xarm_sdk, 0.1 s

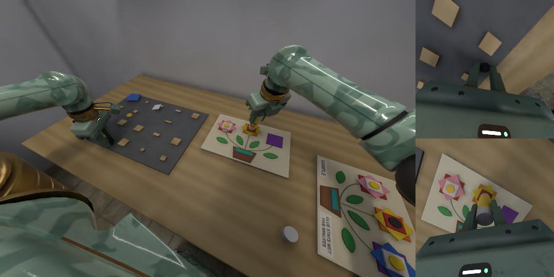R 624 92 82, 22 15 -96, 76 -65 7, 29. L 298 522 18, 1 0 -100, -86 -51 -1, 23. Base. Head 32 49. Camera 205 41 412, 56 35 -75, 52 -85 0
right.set_servo_cartesian([624.5, 92.4, 82.4, 175.7, -15.0, 50.5])
right.set_gripper_position(223)
left.set_servo_cartesian([298.4, 521.5, 18.1, -179.6, -0.4, -59.2])
left.set_gripper_position(177)
base.move(0.0, 0.0, 0.0)
head.move(31.5, 48.7)

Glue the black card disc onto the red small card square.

right.set_servo_cartesian([624.1, 92.8, 84.5, 175.8, -14.8, 50.5])
right.set_gripper_position(146)
left.set_servo_cartesian([298.7, 521.7, 20.6, -179.6, -0.6, -59.1])
left.set_gripper_position(163)
base.move(-0.1, 0.0, 0.0)
